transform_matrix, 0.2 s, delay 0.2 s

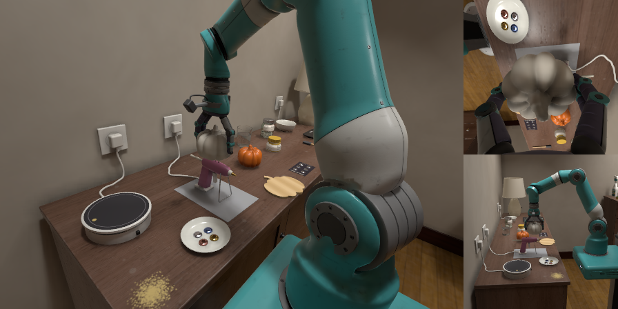R 417 -126 190, 0 0 -100, 100 -4 0, 89, tips 0 -54 122, 10 49 123, -10 50 123. Camera 48 284 400, 55 -73 -40, -78 -63 7
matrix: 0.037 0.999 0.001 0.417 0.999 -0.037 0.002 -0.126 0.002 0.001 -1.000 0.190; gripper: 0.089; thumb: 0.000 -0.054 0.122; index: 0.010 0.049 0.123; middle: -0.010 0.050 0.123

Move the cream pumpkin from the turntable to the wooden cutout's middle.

matrix: 0.332 0.943 0.000 0.376 0.943 -0.332 0.001 -0.214 0.001 0.000 -1.000 0.191; gripper: 0.074; thumb: 0.000 -0.039 0.124; index: 0.010 0.036 0.124; middle: -0.010 0.038 0.124
